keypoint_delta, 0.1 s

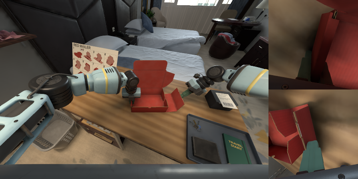R 308 454 366, -54 84 -1, 84 54 1, 0. L -17 514 363, 1 100 0, 100 -1 1, 9. Base. Head 0 47. Camera 530, 0 73 68, 100 0 0

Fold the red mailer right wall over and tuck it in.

R498523501470471498472482498 L499508501497499498506499498 B500500500
